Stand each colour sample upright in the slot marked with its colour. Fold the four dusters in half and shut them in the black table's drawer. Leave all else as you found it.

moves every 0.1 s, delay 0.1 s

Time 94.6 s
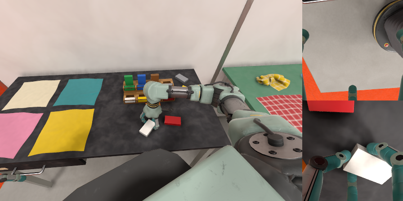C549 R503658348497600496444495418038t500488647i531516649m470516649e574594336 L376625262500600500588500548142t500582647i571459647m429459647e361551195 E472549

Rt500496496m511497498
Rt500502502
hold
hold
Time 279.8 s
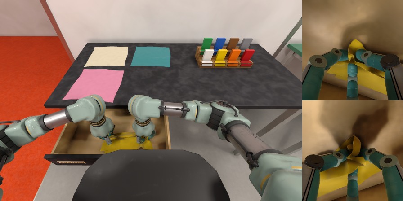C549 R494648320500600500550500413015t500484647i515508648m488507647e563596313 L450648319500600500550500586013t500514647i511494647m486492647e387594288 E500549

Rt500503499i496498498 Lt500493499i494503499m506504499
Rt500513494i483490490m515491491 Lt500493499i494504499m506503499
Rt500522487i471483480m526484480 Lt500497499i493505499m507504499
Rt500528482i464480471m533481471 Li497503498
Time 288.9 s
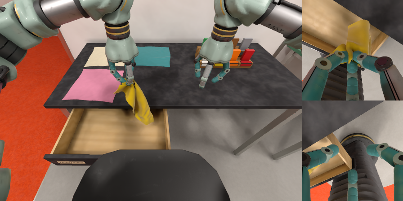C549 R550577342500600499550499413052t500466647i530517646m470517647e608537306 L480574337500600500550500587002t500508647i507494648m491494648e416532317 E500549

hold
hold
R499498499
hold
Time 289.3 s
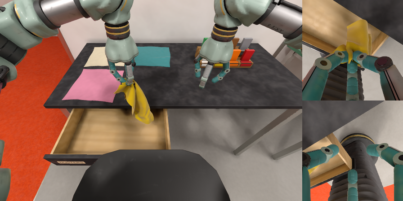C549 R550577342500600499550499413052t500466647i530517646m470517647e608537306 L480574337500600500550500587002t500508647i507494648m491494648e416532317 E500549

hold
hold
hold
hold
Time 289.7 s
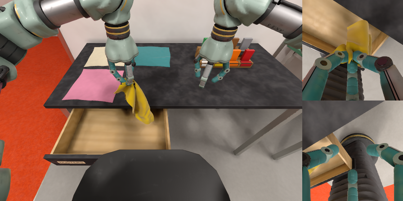C549 R550577342500600499550499413052t500466647i530517646m470517647e608537306 L480574337500600500550500587002t500508647i507494648m491494648e416532317 E500549

hold
hold
hold
hold
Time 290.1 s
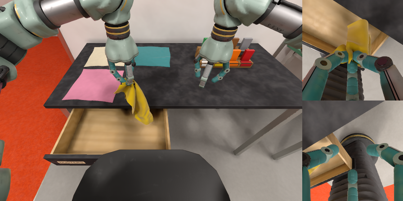C549 R550577342500600499550499413052t500466647i530517646m470517647e608537306 L480574337500600500550500587002t500508647i507494648m491494648e416532317 E500549

hold
hold
hold
hold
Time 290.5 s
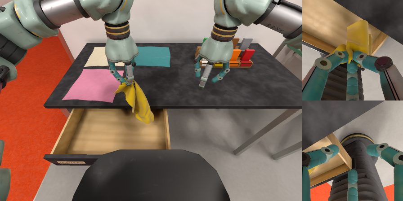C549 R550577342500600499550499413052t500466647i530517646m470517647e608537306 L480574337500600500550500587002t500508647i507494648m491494648e416532317 E500549

hold
hold
hold
hold
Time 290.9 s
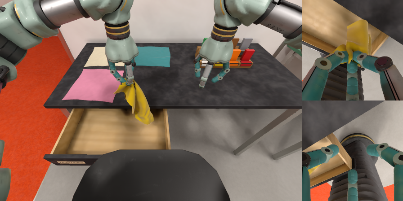C549 R550577342500600499550499413052t500466647i530517646m470517647e608537306 L480574337500600500550500587002t500508647i507494648m491494648e416532317 E500549

hold
hold
hold
hold
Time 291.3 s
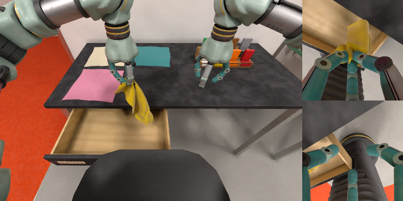C549 R550577342500600499550499413052t500466647i530517646m470517647e608537306 L480574337500600500550500587002t500508647i507494648m491494648e416532317 E500549

hold
hold
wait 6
R499497499 L499496498
R499491499e498494502 L499491498e502497502
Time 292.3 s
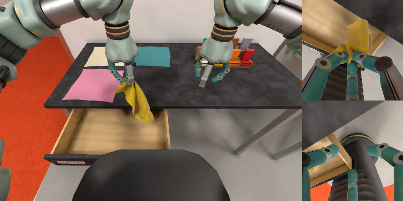C549 R550577342500600499550499413052t500466647i530517646m470517647e608537306 L480574337500600500550500587002t500508647i507494648m491494648e416532317 E500549

R499483499e498486502 L499483499e502489502
R499474498e498477502 L500474499e502480502
R499467498e498471501 L500467499e502472501
R500465498e498469501 L500465498e502469500
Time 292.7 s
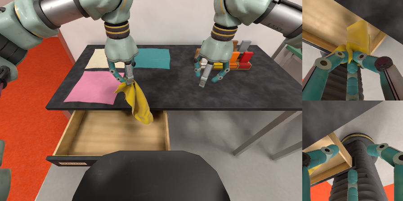C549 R550577342500600499550499413052t500466647i530517646m470517647e608538306 L480573337500600500550500587002t500508647i507494648m491494648e416534317 E500549

R500466499e498470501 L499467499e502471500
R500470499e498474501 L499471499e502474501
R499472499e498475502 L499473499e501476501
R499472499e498475502 L500472499e501475501
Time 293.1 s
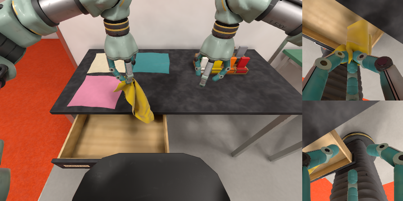C549 R550575342500600499550499413052t500466647i530517646m470517647e608536306 L480572337500600500550500587002t500508647i507494648m491494648e416532317 E500549

R499472499e498475502 L500472498e501475501
R499472499e498475502 L500472498e501476501
R500473499e498476502 L499473498e501476501
R500476499e499478502 L499476499e501479502
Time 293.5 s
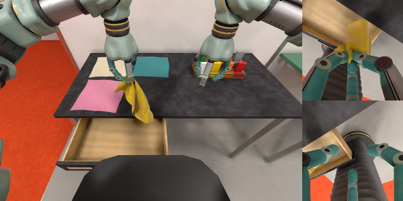C549 R550575342500600499550499413052t500466647i530517646m470517647e608536306 L480572337500600500550500587002t500508647i507494648m491494648e416532317 E500549

R500482499e499484502 L499483499e501485502
hold
hold
hold
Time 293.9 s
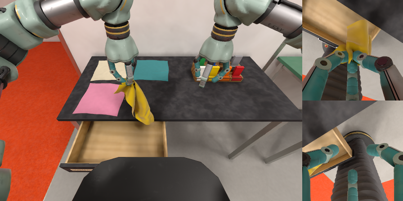C549 R550577342500600499550499413052t500466647i530517646m470517647e608537306 L480574337500600500550500586002t500508647i507494648m491494648e416533317 E500549

hold
hold
R499498498
hold
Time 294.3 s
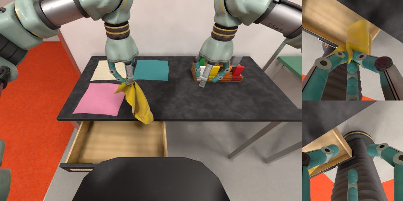C549 R550577342500600499550499413052t500466647i530517646m470517647e608536306 L480573337500600500550500587002t500508647i507494648m491494648e416533317 E500549

hold
hold
hold
R496504498499502503500
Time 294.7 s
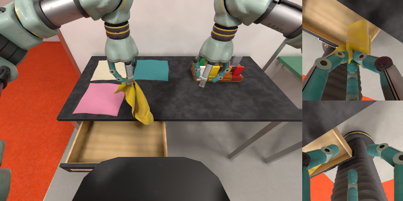C549 R550577342500600499550499413052t500466647i530517646m470517647e608536306 L480573337500600500550500587002t500508647i507494648m491494648e416533317 E500549

R493510497499503507500
R488519495497506513500
R484525494496508517500 L500498499
R481529493495509520500
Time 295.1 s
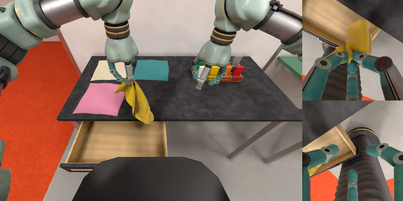C549 R548581341491600497546502411052t500466647i530517646m470517647e609540306 L480573337500600500550500587002t500508647i507494648m491494648e416533317 E500549

R480531493495510521500
R479532493495510521500
R479532493495510521500
R479532493495510521500
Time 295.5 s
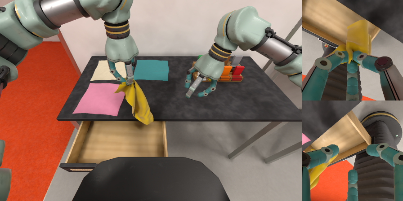C549 R540591339468595494535506406052t500466647i530517646m470517647e613555304 L480573337500600500550500587002t500508647i507494648m491494648e416533317 E500549

R479532493495510521500
R479532493495510521500
R479533492495510522500
R479533492495510522500
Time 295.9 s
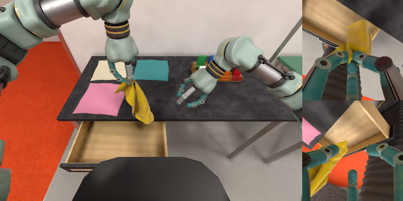C549 R533602337446584493523507403052t500466647i530517646m470517647e616571299 L480573337500600500550500587002t500508647i507494648m491494648e416532317 E500549

R479533492495510522500
R479533493495510521500
R479533493495510520500
R481530493495509519500
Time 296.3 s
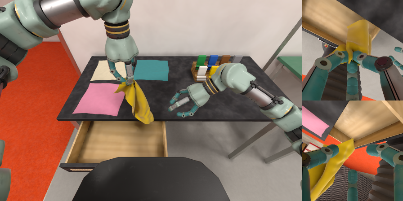C549 R526613335427568496510505401052t500466647i530517646m470517647e617588290 L480573337500600500550500587002t500508647i507494648m491494648e416532317 E500549

R483526493496508517500
R486520494497506514500
R489515496498505510500
R493508497
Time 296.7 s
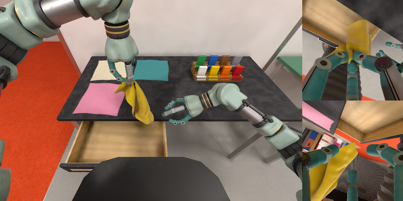C549 R520621334415553500501501400052t500466647i530517646m470517647e615601282 L480573337500600500550500587002t500508647i507494648m491494648e416533317 E500549

R497504498
hold
R499499499500500500500
hold
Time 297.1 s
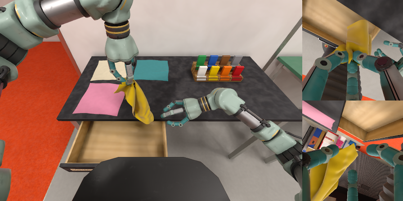C549 R519623333414550501499501400052t500466647i530517646m470517647e615604279 L480573337500600500550500587002t500508647i507494648m491494648e416533317 E500549

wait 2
R498499498499500502500t500504500i497498500m504498500 L499499499500503500500
R497500498498501504500i496498500 L499498501500506500500
R496501497496501507500t500501500i499500500m501499500 L499498503500510500500
R494502496495502510500t500506498i493496498m507496497 L499498504500514500500
R493503495494502512500t500501500i499499500m501499500 L499498505500517500500e503502502
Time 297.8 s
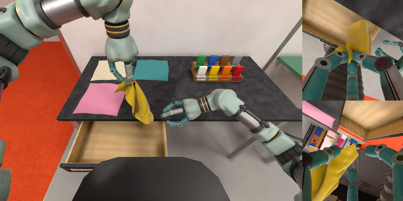C549 R518623333412547500499499400045t500469647i527515646m473515647e614605279 L480573338500600500555500584002t500508647i507494648m491494648e416533317 E500549

R492503494493503514500t500505499i495497499m506497499 L499498506500520500500e503502502
R492503495492503515500t500508498i491495497m510494497 L499497507500521500500e502500501
R492504494492503515500t500499501i501501501m499501501 L499498507501522500500e505501502
R491504494492503515500 L500498507501522500500e504503502
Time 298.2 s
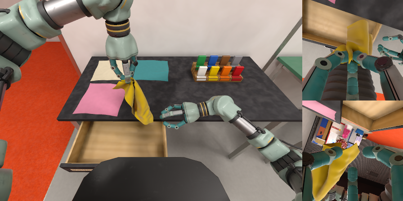C549 R516625332406534500497491400035t500474645i522513645m479512645e612611274 L480573340500600500571501571002t500508647i507494648m491494648e417534318 E500549

R491504494492503515500 L500498508501522500500e505502502
R491504494492503516500m496502501 L499497507500522500500e505501502
R491505494492503516500t500499500 L499498507500522500500e504503502
R491504494492503516500 L499497507500522500500e505502502
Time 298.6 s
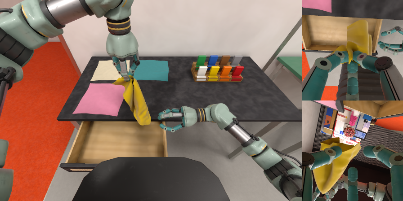C549 R513626330401517501496481402041t500471647i525514647m475514647e607618269 L480573343499600500586500551002t500508647i507494648m491495648e418534318 E500549

R491504494493503515500 L499498507500522499500e504502502
R491504494493503515500 L499497507500522499500
R491504494493503514500e475522484 L499497507500521500500
R492503495493503513500e473521485 L499498506500519500500
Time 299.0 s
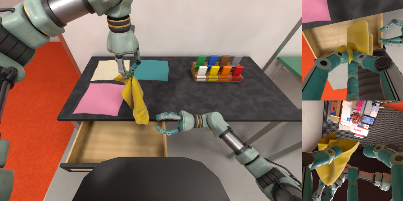C549 R510627329400500503497472404042t500471647i525515647m475515647e602625264 L480573346500600500596500528002t500508647i506494648m490495648e419534319 E500549

R493503495494502511500e474520486 L499498505500517500500
R494501496495502509500e478515489 L499498504500513500500
R495501496497501507500e482512492 L500498502500510500500
R497500498498501504500e487507496 L500499501500506500500
